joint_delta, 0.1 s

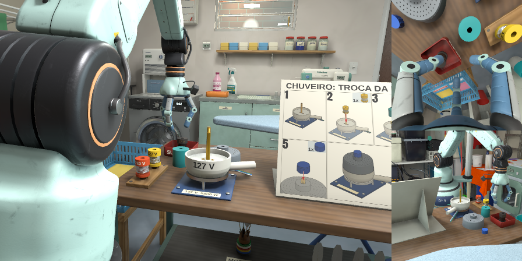R joints -28 31 81 -6 59 -107, 490 263 915, 1 0 -100, -74 67 -1, 57, tips 0 -37 146, 32 18 146, -32 18 146. Torso joints 208. Base. Camera -176 -263 1079, 81 54 -21, 56 -83 2

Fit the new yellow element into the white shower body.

R486437623494445522501t500500500i500500500m500501499 B500500500
